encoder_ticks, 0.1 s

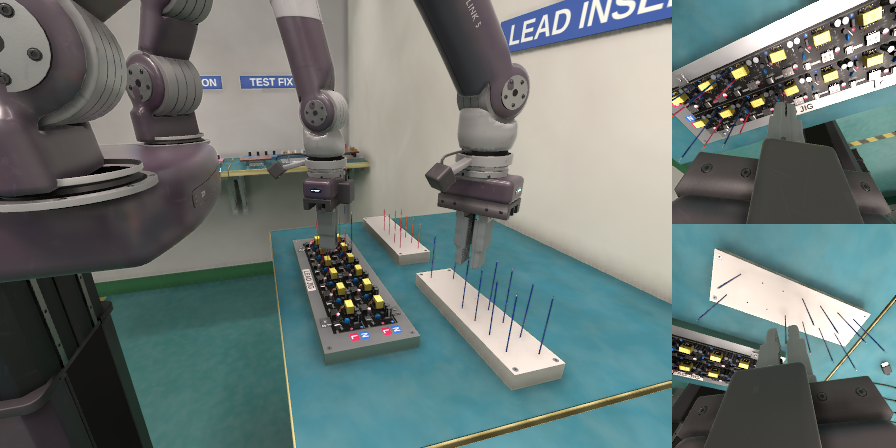R joints -6 41 22 80 0 37 -27, 513 -142 111, 0 0 -100, 54 -84 0, 12. L joints -33 23 36 106 0 15 2, 329 12 93, 0 0 -100, -53 -85 0, 0. Torso joints 883. Base. Camera 228 -516 326, 20 92 -35, 97 -22 -2
1981,2516,2299,2953,2047,2471,1746,12,1667,2312,2452,3254,2045,2223,2070,0,883,0,0,2048

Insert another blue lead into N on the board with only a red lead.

1980,2526,2303,2949,2047,2460,1747,12,1667,2313,2455,3255,2044,2216,2071,0,883,0,0,2048
